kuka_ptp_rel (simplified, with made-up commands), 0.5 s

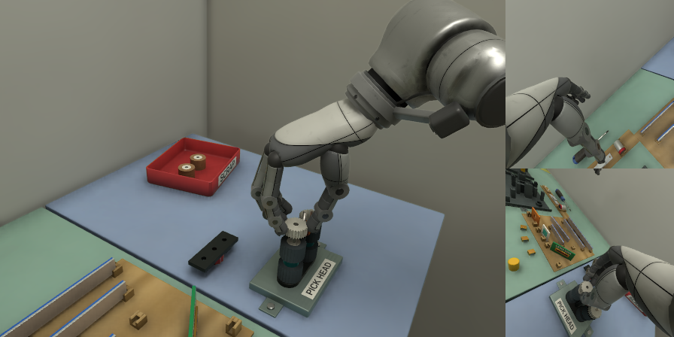R joints 13 57 -35 131 42 -61 19, 504 -240 953, 1 1 -100, 77 64 1, 21, tips 15 30 134, 25 67 135, 6 67 136, -11 61 131. L joints 42 38 -34 119 31 -100 55, 649 183 1101, 0 0 -100, -100 0 0, 104, tips 9 10 133, 25 -112 135, 6 -113 135, -11 -113 131. Torso joints 843. Base. Camera 302 77 1220, 58 -67 -48, -74 -67 5

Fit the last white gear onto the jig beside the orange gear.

R: PTP_REL {A1 -0.74, A2 -0.95, A3 -0.81, A4 -1.42, A5 -1.27, A6 1.18, A7 -0.80}
R: GRIP(24.5)
R: SET_thumb({thumb_x 0.8, thumb_y -7.2, thumb_z 1.2})
R: SET_index({index_x 1.0, index_y 3.7, index_z 0.4})
R: SET_middle({middle_x 0.0, middle_y 3.4, middle_z 0.5})
R: SET_ring({ring_x 0.0, ring_y 1.6, ring_z 0.0})
